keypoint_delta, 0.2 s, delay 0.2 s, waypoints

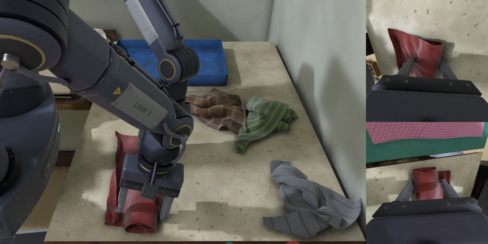R -81 585 508, -25 97 1, -97 -25 1, 74. L -64 586 710, -25 97 1, 97 25 0, 68. Base. Camera 611, 0 59 81, 100 0 0

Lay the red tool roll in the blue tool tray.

R498501500496498499506501498 L500500501497499499506503499 B500500500
